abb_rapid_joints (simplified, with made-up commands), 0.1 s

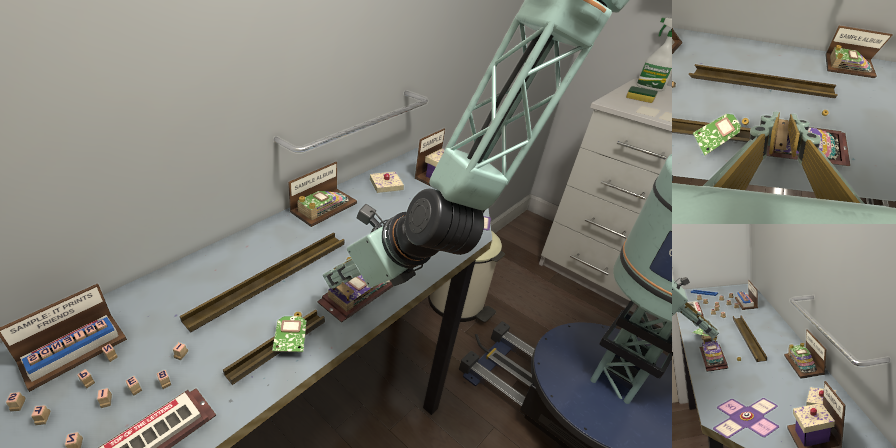R joints 20 54 102 100 -39 -37, 759 -493 83, -1 -65 -76, -100 2 0, 19. Torso joints 158. Camera 1249 4 726, -56 -58 -59, -72 69 1
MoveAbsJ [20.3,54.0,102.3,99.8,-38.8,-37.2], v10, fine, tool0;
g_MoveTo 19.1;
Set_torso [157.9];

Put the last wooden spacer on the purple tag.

MoveAbsJ [20.4,54.1,102.4,99.2,-38.6,-36.7], v30, fine, tool0;
g_MoveTo 13.8;
